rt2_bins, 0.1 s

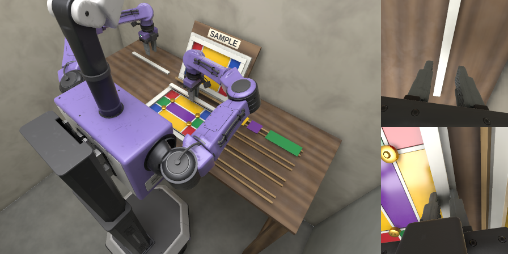R 480 56 51, 0 0 -100, 100 2 0, 19. L 562 436 96, 0 0 -100, 100 0 0, 37. Base. Camera -132 -449 819, 47 40 -79, 65 -76 0

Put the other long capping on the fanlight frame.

0 128 128 125 128 128 128 255 128 133 119 128 128 129 158 128 128 128
